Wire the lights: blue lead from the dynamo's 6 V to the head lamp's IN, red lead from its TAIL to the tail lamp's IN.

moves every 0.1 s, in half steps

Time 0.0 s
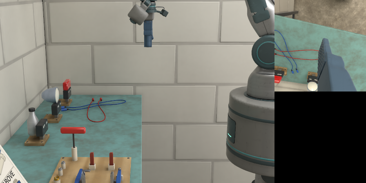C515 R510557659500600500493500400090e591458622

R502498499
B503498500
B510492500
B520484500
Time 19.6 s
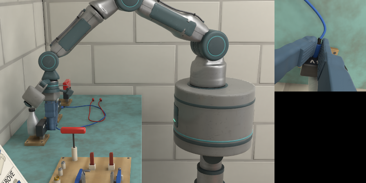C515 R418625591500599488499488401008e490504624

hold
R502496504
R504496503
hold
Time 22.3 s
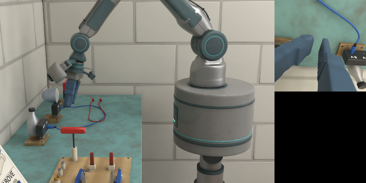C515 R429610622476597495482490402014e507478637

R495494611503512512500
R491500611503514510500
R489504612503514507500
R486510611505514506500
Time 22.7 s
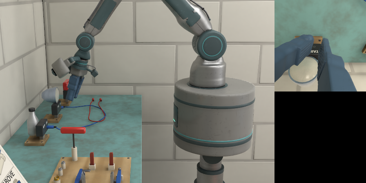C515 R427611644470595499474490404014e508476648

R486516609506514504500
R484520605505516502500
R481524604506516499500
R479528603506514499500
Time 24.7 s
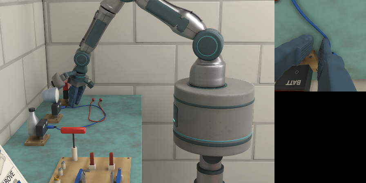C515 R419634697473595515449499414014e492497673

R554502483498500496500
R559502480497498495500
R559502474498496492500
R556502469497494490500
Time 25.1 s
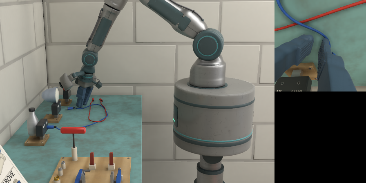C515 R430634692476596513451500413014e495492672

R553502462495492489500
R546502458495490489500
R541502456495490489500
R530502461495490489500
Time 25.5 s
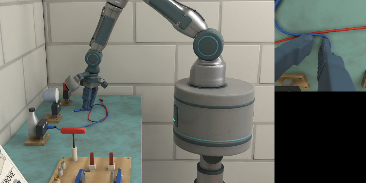C515 R438634685482598509457500410014e497489670

R520498473
R513482485497496495500
R505466493497494495500
R489460492493474490500
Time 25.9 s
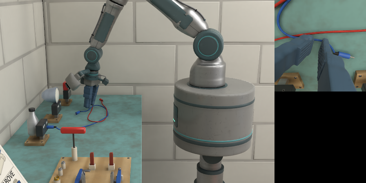C515 R440630682485599506461500408014e499486668

R480466485489450481500
R469474482482434476500
R466480481475426476500
R466484481470422479500
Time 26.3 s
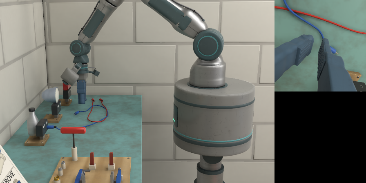C515 R433625679502599489508489401014e496490670

R469484482467422482500
R472484483467430487500
R475486485470440492500
R483490488476456496500
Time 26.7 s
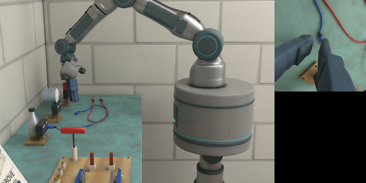C515 R427623675519594473550467420014e489503674

R489492492483472497500
R496496495493486499500
hold
R501498497500500500500
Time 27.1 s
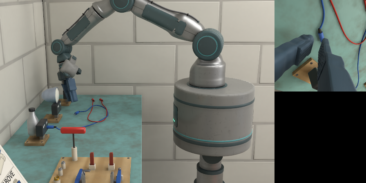C515 R426622675523593471557463427014e487507675

hold
R502498499
hold
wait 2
R503498496
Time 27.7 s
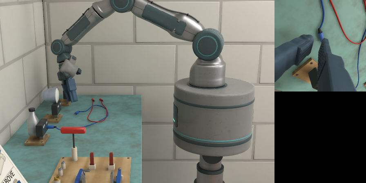C515 R425622675523593470557462427014e486508675

hold
hold
hold
R505502497501490502500
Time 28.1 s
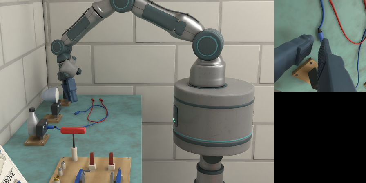C515 R426622674523593470557462427014e486507675

R511508495501480502500
R514512491501470502500
R514516493503464501500
R515516490503460501500
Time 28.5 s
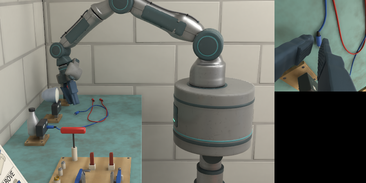C515 R428626673528593477572464441014e485509673

R515516490500460500500
R516516492500462500500
R514516493499464498500
R513518494499470498500
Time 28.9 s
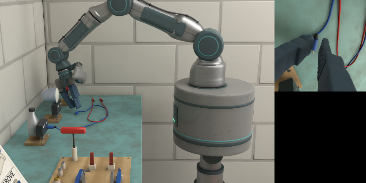C515 R431630672534593485585463463014e484511669

R511522495499476498500
R509524496500486500500
R504524498502494499500
R502518499
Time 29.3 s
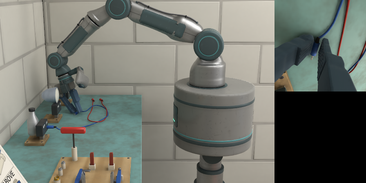C515 R432635671536593488588462471014e482514668

R502512499500500500500
R504506498
hold
R505504497500500500487
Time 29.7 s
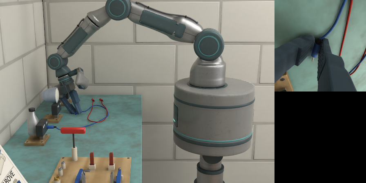C515 R431636671535593488588463471012e481515668

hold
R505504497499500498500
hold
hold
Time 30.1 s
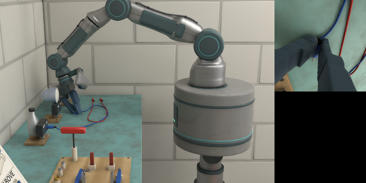C515 R431636671535593488588463471007e481515668

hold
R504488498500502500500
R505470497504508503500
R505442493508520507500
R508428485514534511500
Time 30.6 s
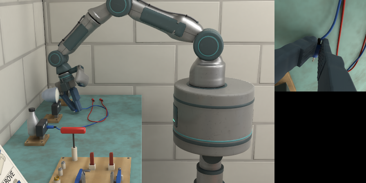C515 R432631671533594488587466464008e484509667

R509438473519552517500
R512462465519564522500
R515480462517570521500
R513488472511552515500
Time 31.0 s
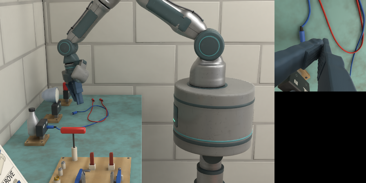C515 R434622664515598491567483427000e493493662

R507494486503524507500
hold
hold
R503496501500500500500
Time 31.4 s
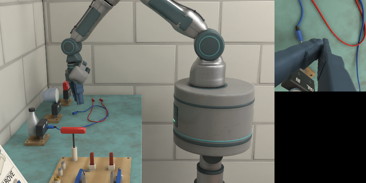C515 R434621663511599491559487420000e495490661

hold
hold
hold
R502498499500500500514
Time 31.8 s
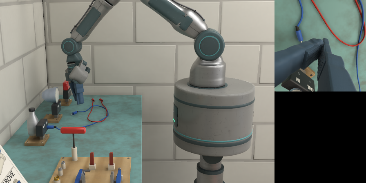C515 R434621663511599492559487420000e495490661

hold
hold
hold
R500498500500498500500
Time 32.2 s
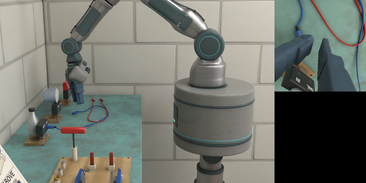C515 R434621663511599492559487420014e495490661

R496498502499494498500
R491498504496486495500
R484498508491478491500
R478500510490474489500
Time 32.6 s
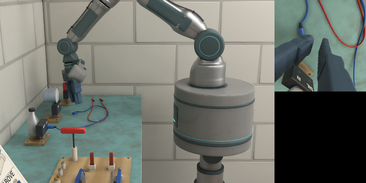C515 R432621664517598489567481428014e492493662

R475502512489472487500
R475502512488470488500
R476500509486470489500
R477500509487472491500
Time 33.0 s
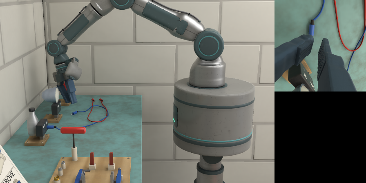C515 R426622666527595485578469446014e486504665

R481500507489476492500
R486500507492482493500
R491498504494488496500
R496498502
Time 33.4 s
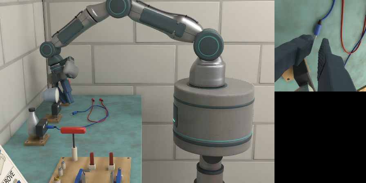C515 R423622668533593483583463458014e482512667

R500496500498498501500
hold
R502498499500500500500
hold
R507504501
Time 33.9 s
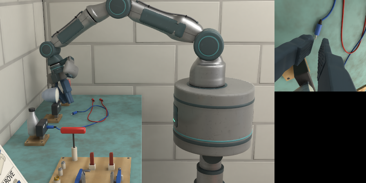C515 R423622668533593483583463458014e482513667

R513514505
R520524510
R526532512
R528538511
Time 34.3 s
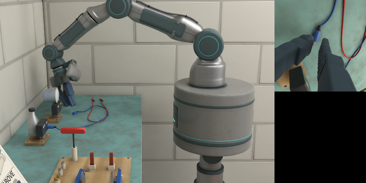C515 R426627669533593483583463458014e482513668

R521538508
R513532505
R507526501
R504518500
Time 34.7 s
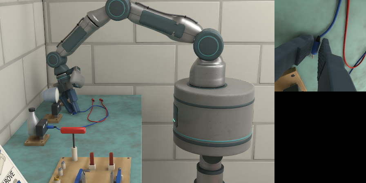C515 R429634671533593483583462458014e481516669

R502512499
R502508499
hold
R504506498501500497488
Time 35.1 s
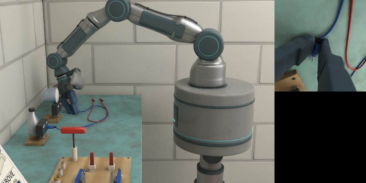C515 R428636671533593483583463458012e481517669

hold
R505506497499500498500
hold
hold
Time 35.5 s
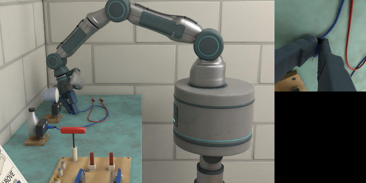C515 R428636671533593483583463458007e481517669

hold
R505488497503502501500
R505468497505508502500
R508440489511522508500
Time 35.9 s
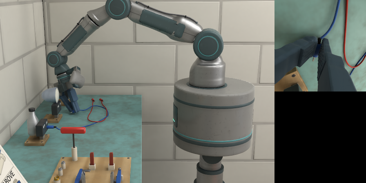C515 R429632670532594484581465454007e482514669

R512426479518540514500
R518438467522556518500
R522460458521568521500
R526482457518576520500
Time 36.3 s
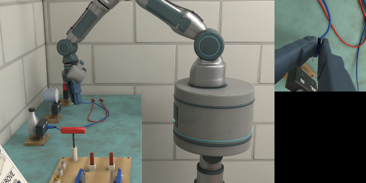C515 R432622663513599489557484420007e492495663

R525492455514578520500
R520502457510578515500
R509508458506576513500
R479514470502556504500
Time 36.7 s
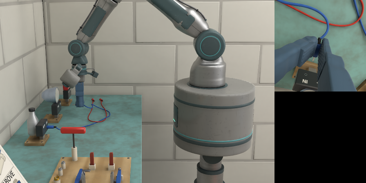C515 R435623655498600493508493401007e498486657

R452516483499530498500
R449512496496512495500
R466506499496504497500
hold
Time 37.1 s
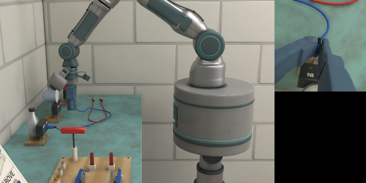C515 R426625654500600491499491400007e493492656

hold
hold
hold
R500498500
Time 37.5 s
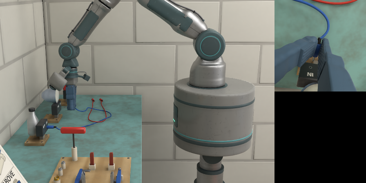C515 R426625654500600491499491400007e493493656

hold
R498498501
R495496503
R492496502
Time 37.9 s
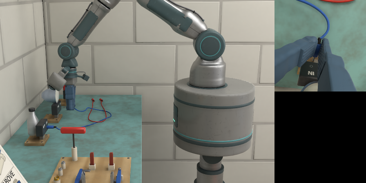C515 R425625654500600491499491400007e492493657

R491498500
R491498500
R491498500
R491498500
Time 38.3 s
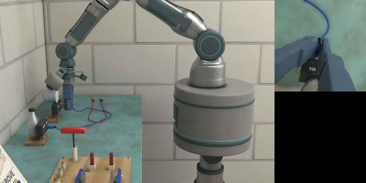C515 R422625654500600491499491400007e491494657

R491498500
R491496500
R491496500
R489498501
